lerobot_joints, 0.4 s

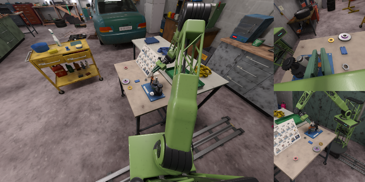R joints 18 49 100 42 87 22, 755 -53 202, -38 82 -42, 91 42 0, 10. Torso joints 676. Base. Camera 17 186 793, 64 -7 -76, -11 -99 0
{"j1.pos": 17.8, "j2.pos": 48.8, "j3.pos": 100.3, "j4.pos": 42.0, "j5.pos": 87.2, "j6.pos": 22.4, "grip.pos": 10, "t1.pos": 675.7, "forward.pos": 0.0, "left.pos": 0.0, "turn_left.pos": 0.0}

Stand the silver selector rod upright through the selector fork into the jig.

{"j1.pos": 17.8, "j2.pos": 50.5, "j3.pos": 100.6, "j4.pos": 42.0, "j5.pos": 85.6, "j6.pos": 21.0, "grip.pos": 0, "t1.pos": 675.8, "forward.pos": 0.0, "left.pos": 0.0, "turn_left.pos": 0.0}
